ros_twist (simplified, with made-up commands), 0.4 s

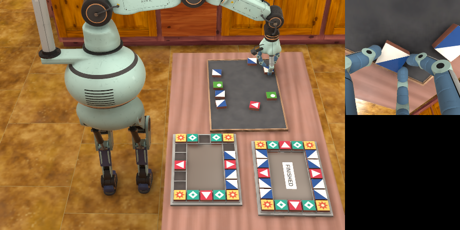R 19 -697 788, 3 0 -100, 100 4 3, 33, tips 0 -44 147, 13 8 147, -13 8 147. Base. Camera -1670 -380 2104, 72 5 -69, 3 -100 -4

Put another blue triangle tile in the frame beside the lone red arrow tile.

twist: {linear: {x: -0.009, y: 0.007, z: 0.046}, angular: {x: 0.00, y: 0.00, z: -0.03}}
gripper: {position: 0.018}
thumb: {thumb_x: 0.000, thumb_y: 0.000, thumb_z: 0.000}
index: {index_x: 0.000, index_y: 0.000, index_z: 0.000}
middle: {middle_x: 0.000, middle_y: 0.000, middle_z: 0.000}
cmd_vel: {linear: {x: 0.000, y: 0.000}, angular: {z: 0.000}}
